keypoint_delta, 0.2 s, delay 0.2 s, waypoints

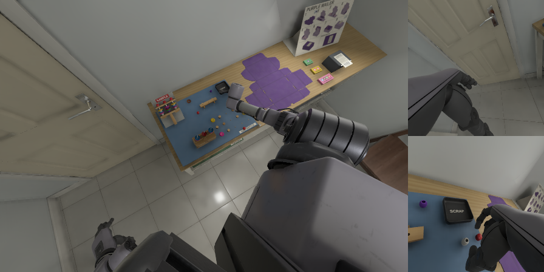R 185 854 575, 0 100 0, 27 0 96, 22, tips 15 21 108, 23 72 109, 5 43 74, -11 40 66, -27 38 59. L -346 695 -182, 0 100 0, 86 0 -51, 96, tips 15 12 123, 26 -105 124, 5 -106 125, -16 -106 122, -40 -102 103. Base. Camera 1710, 0 95 32, 100 0 0

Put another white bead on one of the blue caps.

R494529500502500504499500495t500504500i500496500m500501500r500500501l500500500 L500500500 B501500500
